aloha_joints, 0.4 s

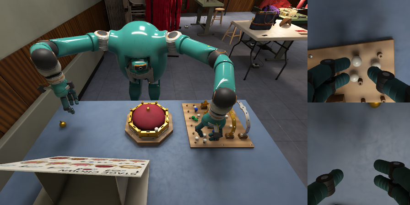R joints 112 65 -64 83 96 -103 -156, 577 -236 970, -1 -1 -100, -94 -34 1, 40, tips 0 -29 146, 12 28 147, -12 28 147. L joints 102 68 -68 61 -88 92 -80, 628 383 871, -1 0 -100, -11 -99 0, 22, tips 0 20 146, 12 -19 146, -12 -19 147. Torso joints 385. Base. Camera 993 180 1421, -72 -7 -70, -8 100 -2
[1.773, 1.179, -1.183, 1.060, -1.536, 1.607, -1.395, 0.18, 0.000, 0.020, 0.146, 0.012, -0.019, 0.146, -0.012, -0.019, 0.147, 1.952, 1.132, -1.116, 1.440, 1.680, -1.799, -2.715, 0.32, 0.000, -0.029, 0.146, 0.012, 0.028, 0.147, -0.012, 0.028, 0.147, 0.385, 0.000, 0.000, 0.000]

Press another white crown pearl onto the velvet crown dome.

[1.763, 1.176, -1.185, 1.058, -1.539, 1.595, -1.396, 0.18, 0.000, 0.019, 0.146, 0.012, -0.018, 0.146, -0.012, -0.019, 0.147, 1.952, 1.131, -1.116, 1.440, 1.679, -1.800, -2.715, 0.32, 0.000, -0.029, 0.146, 0.012, 0.028, 0.147, -0.012, 0.028, 0.147, 0.385, 0.000, 0.000, 0.000]
